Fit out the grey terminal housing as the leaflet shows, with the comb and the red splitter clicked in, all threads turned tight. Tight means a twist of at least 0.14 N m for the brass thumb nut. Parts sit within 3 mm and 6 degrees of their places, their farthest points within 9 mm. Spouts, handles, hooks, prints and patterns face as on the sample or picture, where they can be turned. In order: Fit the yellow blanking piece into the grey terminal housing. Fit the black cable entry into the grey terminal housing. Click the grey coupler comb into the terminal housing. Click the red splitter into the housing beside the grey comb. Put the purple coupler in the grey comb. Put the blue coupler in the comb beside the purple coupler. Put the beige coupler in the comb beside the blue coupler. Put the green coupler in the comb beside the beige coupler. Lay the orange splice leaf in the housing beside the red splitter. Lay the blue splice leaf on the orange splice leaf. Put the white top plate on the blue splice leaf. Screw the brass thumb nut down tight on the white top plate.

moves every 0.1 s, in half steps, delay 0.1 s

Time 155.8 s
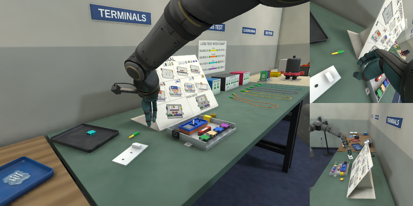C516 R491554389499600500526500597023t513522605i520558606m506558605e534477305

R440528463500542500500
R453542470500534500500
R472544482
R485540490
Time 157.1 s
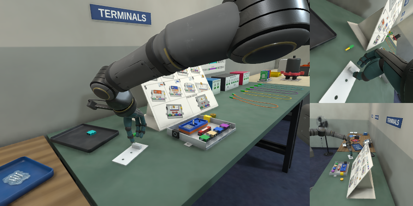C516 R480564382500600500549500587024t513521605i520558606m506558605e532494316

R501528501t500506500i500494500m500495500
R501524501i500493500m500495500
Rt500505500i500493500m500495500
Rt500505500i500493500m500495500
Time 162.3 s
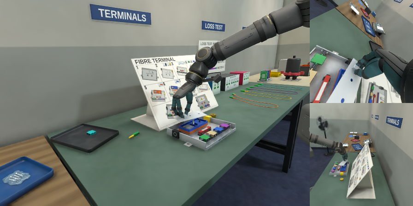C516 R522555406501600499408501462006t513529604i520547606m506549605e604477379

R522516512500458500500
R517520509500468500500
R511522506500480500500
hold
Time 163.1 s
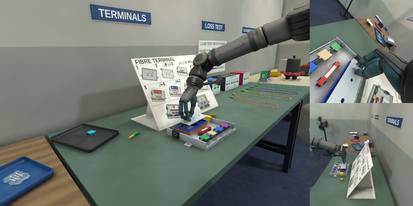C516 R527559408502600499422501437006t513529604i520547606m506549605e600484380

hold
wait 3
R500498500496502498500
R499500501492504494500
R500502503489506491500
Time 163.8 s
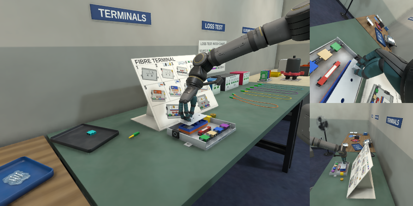C516 R527559408502600499422501437006t513529604i520547606m506549605e600484380

R500506503
R499506501
R499508501
R500510500
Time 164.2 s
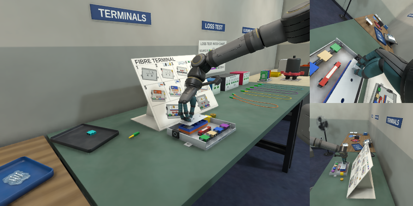C516 R527560409506600495421501439006t513529604i520547606m506549605e597486380

R500512500
R499512499
R499512499
R499512499
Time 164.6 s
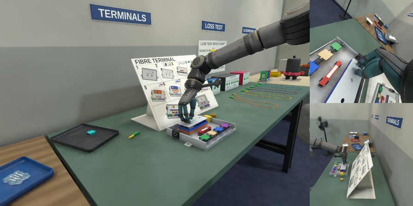C516 R527562409506600494421501439006t513529604i520547606m506549605e597487380

R500512500
R500510500
hold
hold
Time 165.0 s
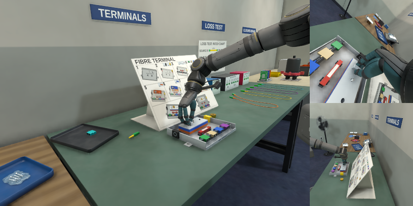C516 R527564409506600494421501439006t513529604i520547606m506548605e596488380

hold
R497500500t502509497i499494498m499497499
R497498500t501500500i500499500m500499500
Rt500499500i500501500m500501500
R500498500t500499500i499502500m500502500
Rt500499500i499503500m500503500
Rt500498500i500503500m500503500
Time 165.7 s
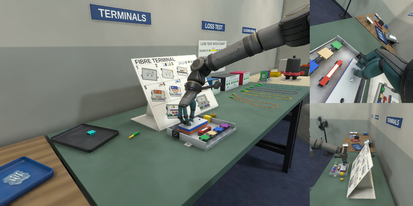C516 R527563409506600495421501439010t513526605i520549606m506550605e596488380

Rt500494500i500509499m500506500
Rt500496500i500507499
hold
hold
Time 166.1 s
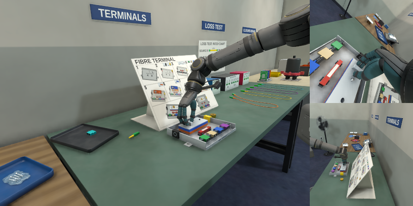C516 R527563409506600495421501439021t513522605i520556606m506556605e596488380

R499488499
R499476499i500499500
R499466499
R500464500
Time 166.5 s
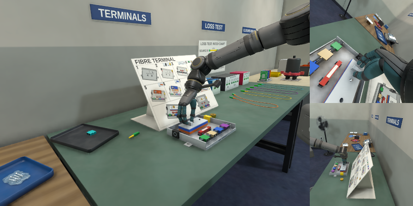C516 R527561409506600495421501439022t513522605i520557606m506556605e596487380

R500472500
hold
hold
R499498499
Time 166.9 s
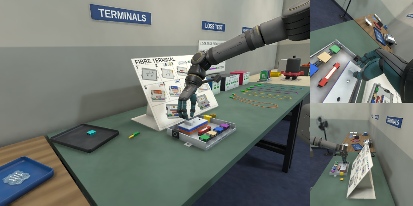C516 R527557409506600495421501439021t513522605i520556605m506556605e597484380

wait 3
Rt500497500i500505501m499497498
Rt500487502i498516502m498486488
Rt499476500i497526500m499480473
Rt500472498i495527497m500484463
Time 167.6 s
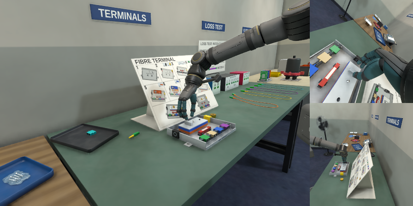C516 R527557409506600495421501439025t513519605i520561607m505552602e597484380

Rt500478497i495519497m501493470
Ri495510497m501499486
Rm500499495
Rm500500497
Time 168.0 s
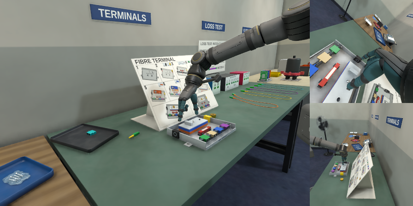C516 R527557409506600495421501439058t513491604i514588604m505536565e597484380

hold
hold
hold
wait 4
R511488512500506500500t500503501i500490502e514502500
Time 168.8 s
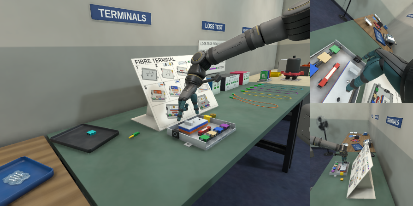C516 R527557409506600495421501439060t513490603i513589603m505536562e597484380

R526480528501516501500t500509501i500485502
R548476548503528503500t500511501i500483501
R564482566503538503500t500512500i500487500
R577488576503546503500t500511500i500489500
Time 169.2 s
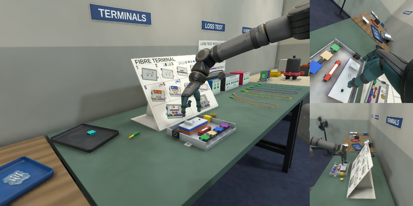C516 R531555413505600495415501447043t513499605i513573605m505536562e601484380

R583494586504550504500t500512500i500495500
R588496588506552503500t500503500i500497500
R589500589506554503500t501507500i501493499m500500499
R589502589506554503500t500502500i500499500m500501500
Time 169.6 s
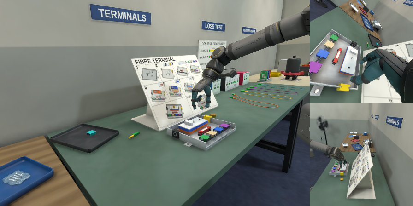C516 R544554426501600496404500471030t513509605i513566605m505536562e610482379

R588508588507552502500t500504500m500500501
R577524576506546500500i500499500m500500501
R562538563506538500500t500508499i501492499m500500498
R540544540503526500500t500502500i500499500m500500499
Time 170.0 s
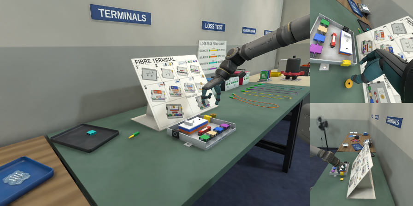C516 R557556439500600499400500497025t513512605i513564605m505537563e616483377

R520542522i500503500
R507530507m500500501
hold
Rt500499500
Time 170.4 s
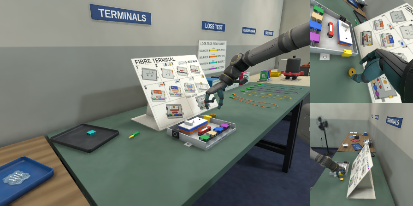C516 R561562443499600499400499506023t513514605i513564605m505537562e616487377

hold
hold
R500512500
R501526501501500499500
R501534501
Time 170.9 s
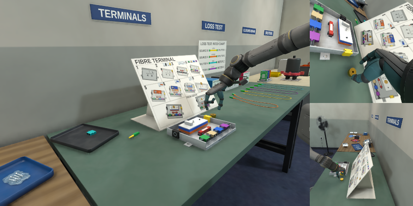C516 R561563443499600500400499506024t513514605i513565605m505537562e616488377

R500534500t500503500i500498500
R500528500t500505500i500496500
R499524499t500505500
R497516500t500505500i500496500
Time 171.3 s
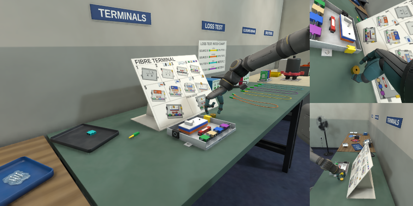C516 R561568443500600500400500506022t513516605i513564605m505537562e615491378

Rt500504500i500497500
Rt500504500i500497500
Rt500504500i500497500
Rt500505500i500497501
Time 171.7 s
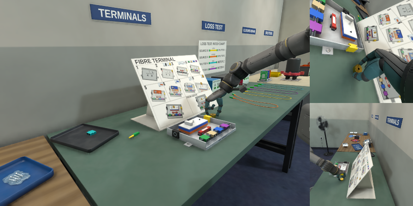C516 R561570444500600500400500506015t513520605i513560605m505537562e614492378

Rt499500500i500497500
Rt500503499
R500500500t501507498i501494498m500500498
R500496500t501512497i501491498m500500497
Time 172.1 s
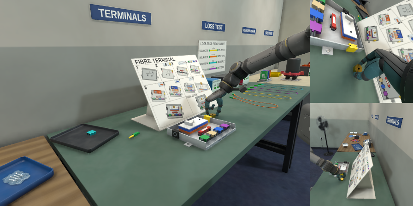C516 R561570444500600500400500506013t512521605i513558605m505537562e614492378

R500480500
R499456499500498500500i501490497m500500497
R493430493500496500500m500500497e517458495
R482412481500492500500t501507498i500493498e520446492
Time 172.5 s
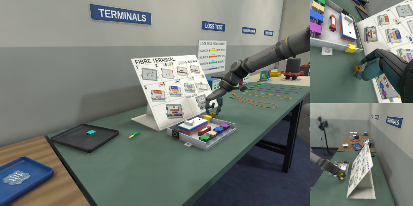C516 R561567444500600500400500506011t513524604i513558605m505537559e615491378

R459420456500482500500t501504499i500496499m500500497e516446493
R436438431500470500500t501506499i500495499e506452495
R417464411500460500500t501507499i500494499
R409480402500456500500t501508498i501493499m500501498
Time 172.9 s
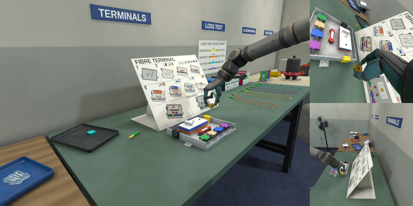C516 R557556439500600500400500498012t513523604i513558605m505537556e617483377

R406494399500454500500t501509498i501491498
R407502401500456500500t501510498i502490498m500501498
R418510412500460500500t501508498i501491498
R432520427500468500500t501505499i501494499
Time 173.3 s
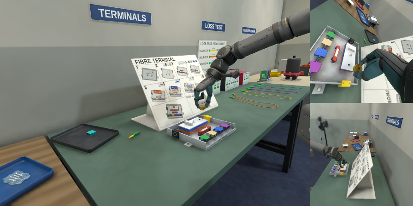C516 R543554424500600501403500474011t513524604i513558605m505538554e614479377

R454526450499478501500t500504499i500496499m500499501
R471528469499486501500m500499502
hold
R495510494m500500502
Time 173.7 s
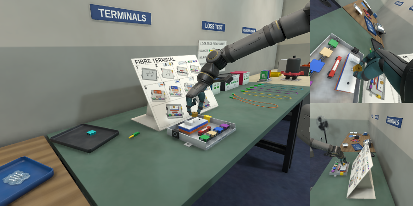C516 R534557414500600500408500461012t513523605i513558605m505537554e610480378

hold
hold
hold
hold
hold
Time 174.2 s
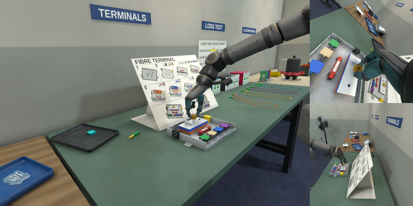C516 R533558414499600500409499460012t513523605i513558605m505537556e609481378

hold
R500500500500500497500
R500502500
R500504500
R500506500
R500508500
R499510499
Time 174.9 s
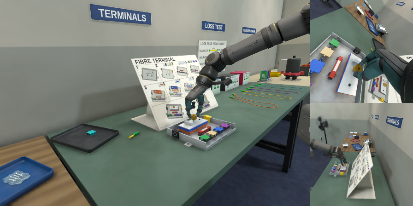C516 R533559414500600500409500460012t513523605i513558605m505537556e609481379

R499512499
R499512499
R500512500
hold
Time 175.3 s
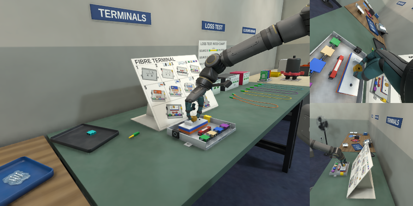C516 R533561414501600500409501460012t513523605i513558605m505537556e609482379

hold
Ri501494499
hold
Rt501505499i501493499
Rt501506499i501492499m500500499
Rt501508498i501490498m500500498
Ri501489498
Rt501509498i502488497
Rm500501499
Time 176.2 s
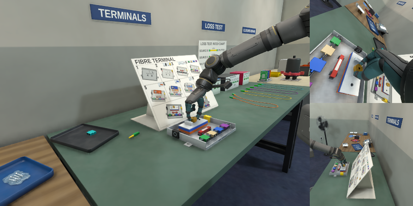C516 R533562414500600500409500460011t513524604i512558605m505537554e608483379

hold
Ri501489497
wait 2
R500500500500504500500t501511497i502487497m500500499
R500500500500516500500t501512496i502486496
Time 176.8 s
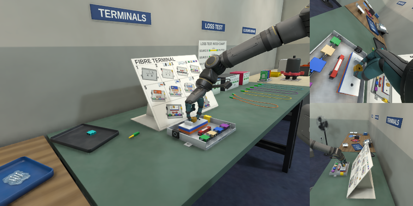C516 R533562414500600500409500460011t512524604i512558605m505538553e608483379

R499500501500554500500
R497500500500594500500t502512497
R499502499499626499500
R499502496499642499500
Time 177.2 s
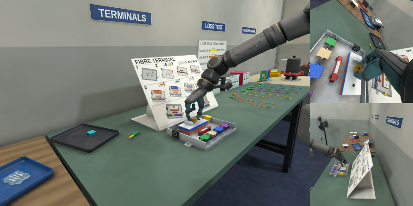C516 R533562414501600500402501480011t512524604i513557605m505538552e611478378

R502504496500644500500
R501502499501640501500t502512497i502489498
R504496504503610503500t502505499i501495499
R505490509504570502500t502499500i500499500
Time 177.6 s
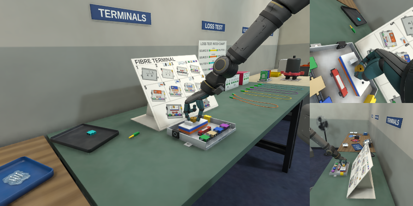C516 R533563413502600498414503551010t510525604i513558605m505538552e596456371

R500488508t502497500i500500499
R496488507503512500500t501497500i500500499
R491490503t500497500i500501500
hold
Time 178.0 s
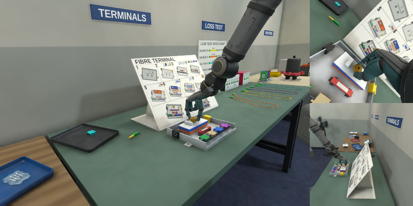C516 R533561414500600499434501575014t512522604i513559605m505538552e583450364

Rt500499500i500500501
Rt500499500i500499500
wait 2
R496500501t500501500
R494500505
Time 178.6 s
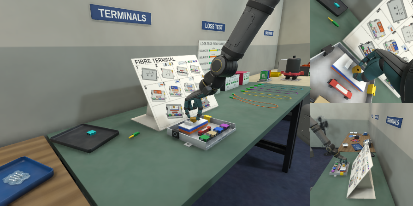C516 R532561414500600499434500575017t512519604i513559605m505538552e582449364

R491500508
R490498510
R487498509
R486500505t501505500
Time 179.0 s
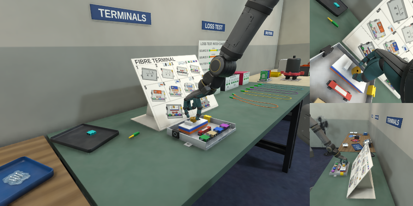C516 R531561415500600499433501575019t512516605i513559605m505538552e581450364

R484500501503500500500t501507499
R482500498t502509499
R480500499t502511499
R480502505t502512498
